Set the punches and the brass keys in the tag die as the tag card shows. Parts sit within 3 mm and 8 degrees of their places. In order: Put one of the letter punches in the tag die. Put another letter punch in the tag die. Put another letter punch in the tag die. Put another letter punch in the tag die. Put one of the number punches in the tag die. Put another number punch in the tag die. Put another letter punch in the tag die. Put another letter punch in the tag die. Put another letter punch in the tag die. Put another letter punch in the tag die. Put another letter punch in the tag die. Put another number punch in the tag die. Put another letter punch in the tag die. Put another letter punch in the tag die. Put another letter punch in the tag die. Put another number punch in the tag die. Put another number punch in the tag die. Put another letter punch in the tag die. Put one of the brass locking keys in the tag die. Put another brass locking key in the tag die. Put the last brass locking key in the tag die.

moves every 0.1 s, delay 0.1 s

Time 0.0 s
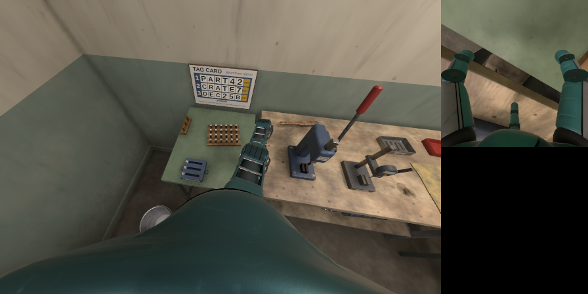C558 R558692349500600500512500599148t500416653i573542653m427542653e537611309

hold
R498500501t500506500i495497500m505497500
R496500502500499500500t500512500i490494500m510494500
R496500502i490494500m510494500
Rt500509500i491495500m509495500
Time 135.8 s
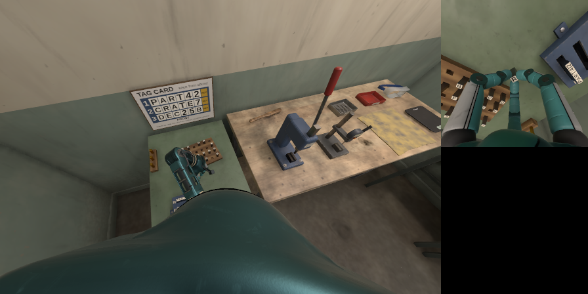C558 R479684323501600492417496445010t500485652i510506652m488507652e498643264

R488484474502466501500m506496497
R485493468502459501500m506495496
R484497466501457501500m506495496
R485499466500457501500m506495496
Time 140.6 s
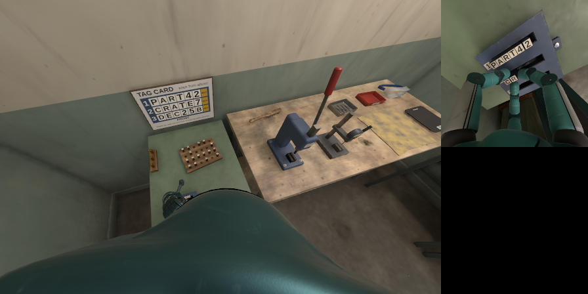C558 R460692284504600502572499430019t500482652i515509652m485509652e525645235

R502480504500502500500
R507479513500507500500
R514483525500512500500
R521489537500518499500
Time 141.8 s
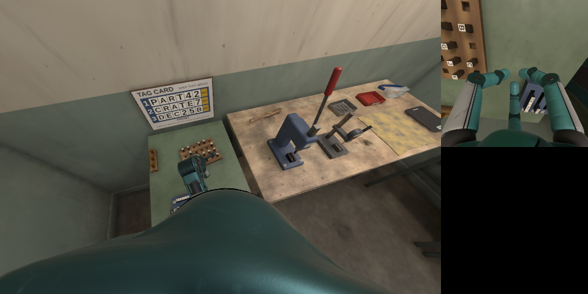C558 R485682329506600497490498400020t500482652i516509653m484509653e505645258

R525501546500541497500
R523500542500542498500
R521500537500542498500
R518500532499542498500
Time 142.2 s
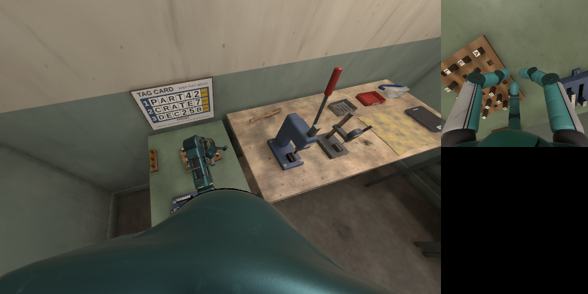C558 R496682347505600492435497424020t500482652i516509653m484509653e500638280

R515500527499542498500
R512500521499542499500
R509500516498540499500
R508499513498538499500
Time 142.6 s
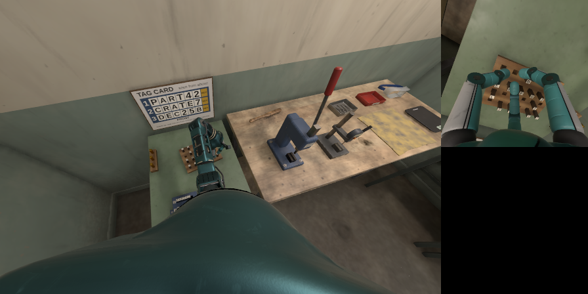C558 R502682358500599487402498479020t500482652i516509653m484509653e499626299

R506499509499535500500
R504500505499531500500
R502501503499527501500
R501502502500524501500
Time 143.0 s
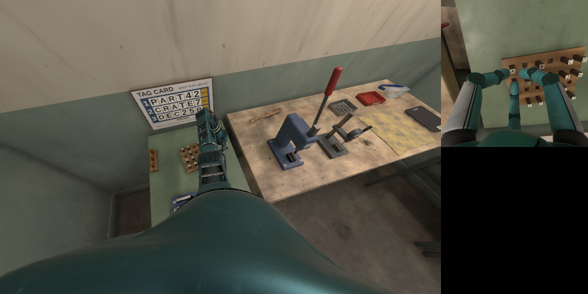C558 R504682361494599486403498524020t500482652i516509653m484509653e500617309

R501504501501521501500
R501506500503517501500
R500508500504513501500
R500508500504509501500
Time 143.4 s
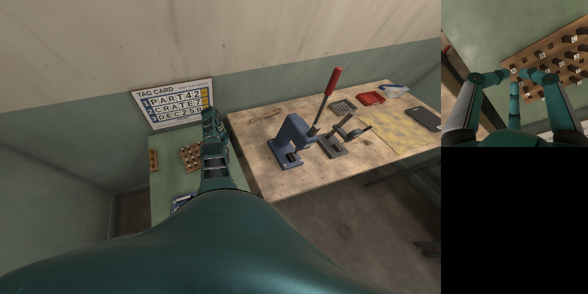C558 R504685362489599492417495555020t500482652i516509653m484509653e503613312

R500507499504505501500
R500505499504502501500
hold
R500500500500500500500
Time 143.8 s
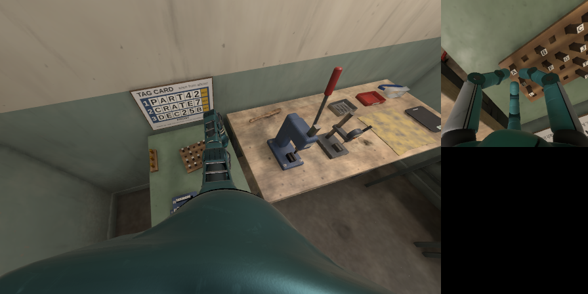C558 R504687362487599498421491561020t500482652i516509653m484509653e504617309

hold
hold
R500502500
R500506501
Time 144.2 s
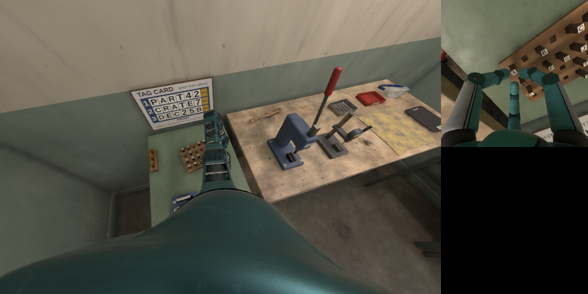C558 R504687362487599498421491561020t500482652i516509653m484509653e504617309

R500509501
R500510501
R500510501
R500509501i499500500m501499500
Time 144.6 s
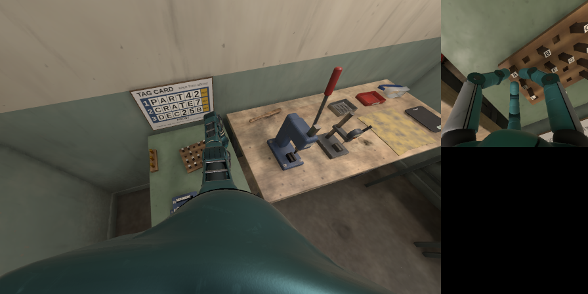C558 R504691362487599498421491561020t500482652i516509653m484509653e504614311

R500506500500500499500t500504501i496497500m505497500
R500503500
R500502500t500504500i495497500m505497499
Rt500506500i495497500m506497500
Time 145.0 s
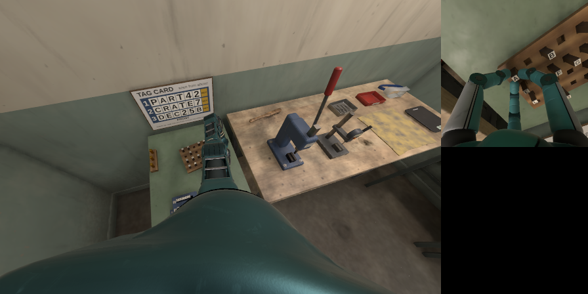C558 R504694362488599498421492561014t500484653i513508653m487507653e503612313

Rt500504499i496498498m504497498
Rt500506497i492495495m508495495
Rt500509494i488493491m512493491
R500498500t500508495i490494493m511494493
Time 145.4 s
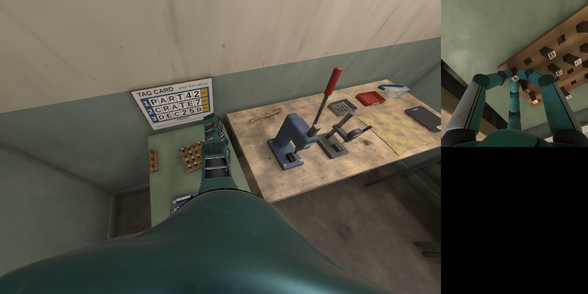C558 R504694362488599498421492561010t500486653i512507653m489507653e503612313

R500492500t500507496i491495495m510495495
R500485500499499500500t500506497i493496496m509495495
R500478500497499500500i493496497m508495496
R496473503495493503500
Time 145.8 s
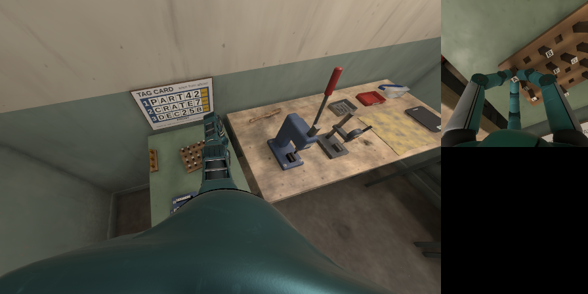C558 R504690362488599497421492560010t500486652i511507652m489507652e503614311

R490472508494484506500
R484479511499478510500
R479490510507474513500m508496496
R477498504512472514500
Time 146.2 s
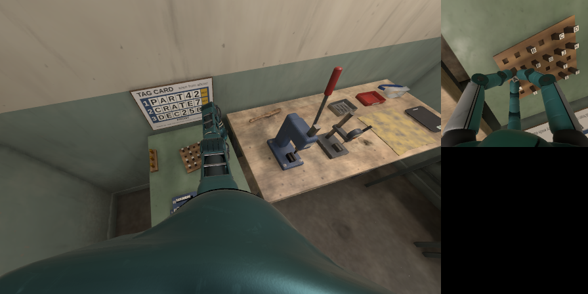C558 R499679366479597489409484538010t500486652i512507652m489507653e502612312

R475497495515468513500
R474495486515463511500
R476495476515460508500
R477495468514460505500t500505498
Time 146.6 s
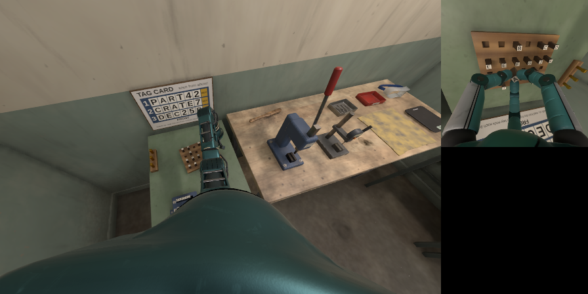C558 R487677363466594495408465484010t500486652i512507652m489507653e501629296

R479495460513459502500
R481495454512459499500
R482497450511460497500
R483498447510461496500
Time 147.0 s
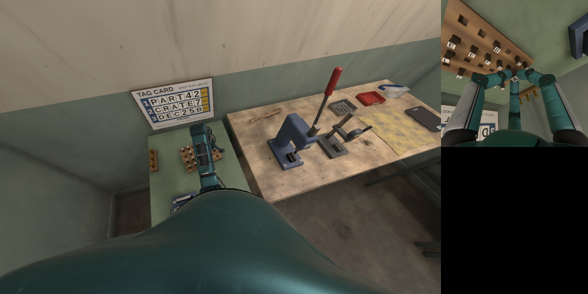C558 R479676347468594492431471433010t500486652i512507652m489507653e501639279

R485499446509462495500
R486500446508463494500
R486501447506464494500
R486502449505466494500
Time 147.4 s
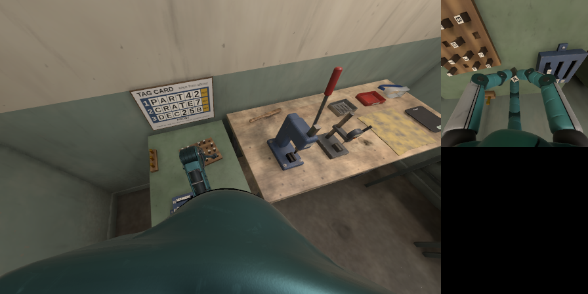C558 R473675323481598491479487403010t500486652i512507652m489507653e505645257

R487502452504467494500
R488502456504469495500
R489503462503473496500
R490505467502476496500
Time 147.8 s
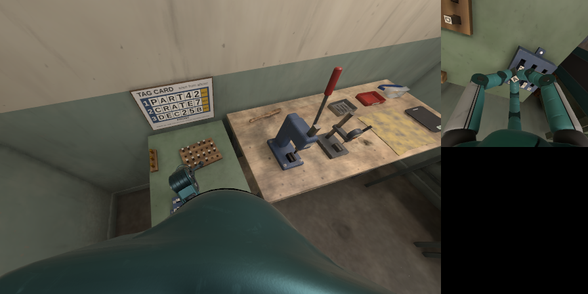C558 R467676300496600494533495406010t500486652i512507652m489507653e514646240

R492506472502478497500
R493506476502481497500
R493507481501485498500
R495508486500489499500
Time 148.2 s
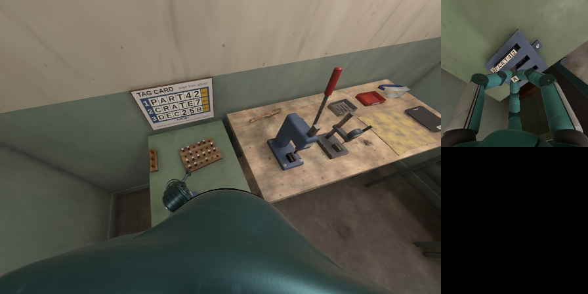C558 R464678289503600497558496419010t500486652i512507652m489507653e519646237

R497508492500493500500
R499506496500497500500
R500503499500499500500
hold
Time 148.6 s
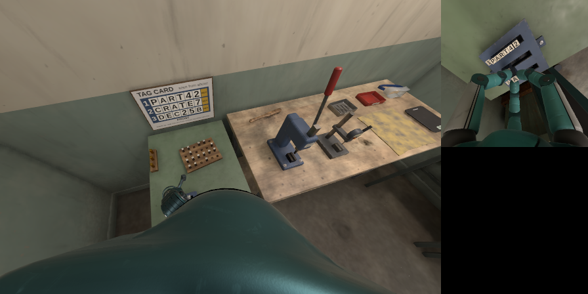C558 R463682285504600499567496426010t500486652i512507652m489507653e522645236

hold
R500500500
R501503500501500502500
R501506500502500503500
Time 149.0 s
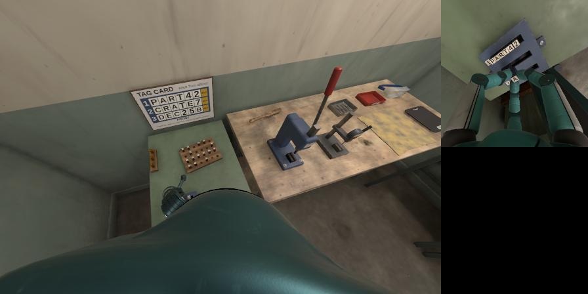C558 R463682285504600499567496426010t500486652i512507652m489507653e522645236

R501510500501500502500
R500512500500499501500
R500513500
R499513500
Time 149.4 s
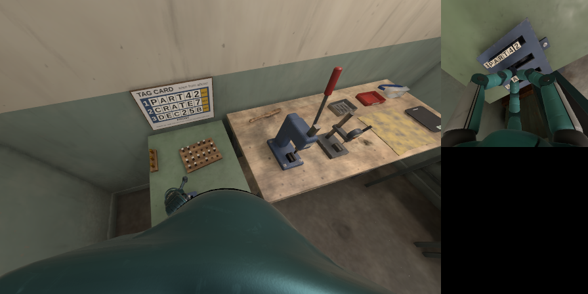C558 R463687285501600500568499427010t500486652i512507652m489507653e525645234

R499511500i494496496m507495496
R499509500
R499506500
R499505500
